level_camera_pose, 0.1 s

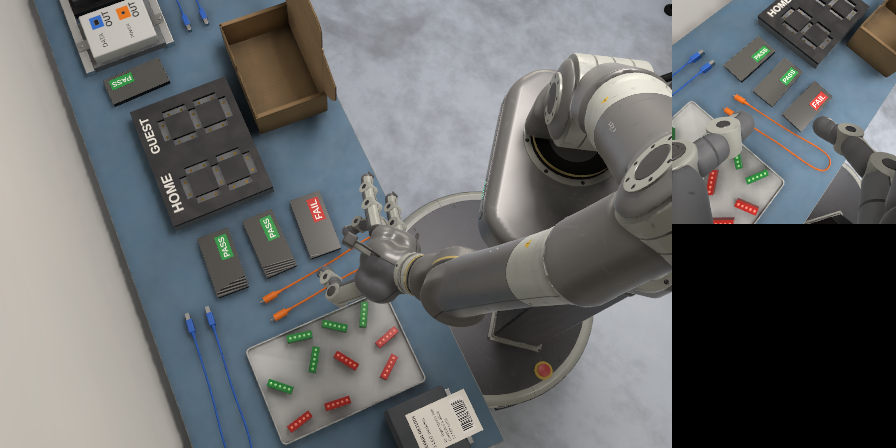R 7 1116 313, -55 75 38, 49 -8 87, 55, tips 0 -41 176, 30 122 159, 0 38 178, -30 122 159. Camera 1365, 0 95 31, 100 0 0
R502779328445575538549492587055t500500500i500500500m500500500r500500500

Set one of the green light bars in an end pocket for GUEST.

R503786325447579531541492591056i500504497r500504497
